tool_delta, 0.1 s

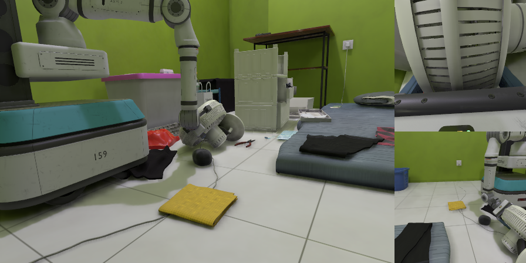R -21 197 1101, 6 35 94, 67 68 -30, 101. Camera 309, -1 19 98, 100 5 0

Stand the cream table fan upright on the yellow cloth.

R500500499500500500495
